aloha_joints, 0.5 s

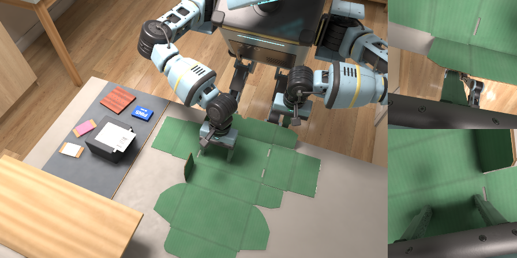R joints 139 11 -109 86 -85 72 -108, 577 -17 16, 21 0 -98, 2 -100 0, 80. L joints 141 45 -98 127 103 -86 83, 404 169 60, -1 0 -100, 4 -100 0, 0. Torso joints 295. Base. Camera 1071 152 941, -51 -25 -83, -38 92 -5
[2.462, 0.789, -1.706, 2.216, 1.791, -1.508, 1.442, 0.00, 2.428, 0.198, -1.901, 1.498, -1.492, 1.251, -1.885, 0.73, 0.295, 0.000, 0.000, 0.000]

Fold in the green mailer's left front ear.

[2.383, 0.786, -1.750, 2.218, 1.691, -1.461, 1.457, 0.00, 2.410, 0.194, -1.911, 1.491, -1.497, 1.240, -1.887, 0.73, 0.295, 0.000, 0.000, 0.001]
